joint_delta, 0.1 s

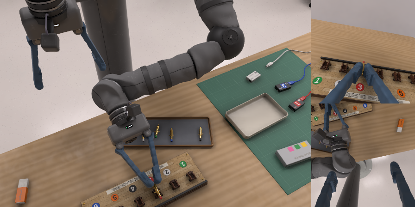R joints 94 38 -80 123 -123 123 -145, 400 -115 249, 0 0 -100, 16 -99 0, 124. L joints 54 12 -96 95 26 -120 -37, 602 19 46, 91 22 -34, 24 -97 0, 3. Camera 880 -40 697, -61 15 -78, 25 97 -1

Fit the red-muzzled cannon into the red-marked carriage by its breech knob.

L505501496493500512499497
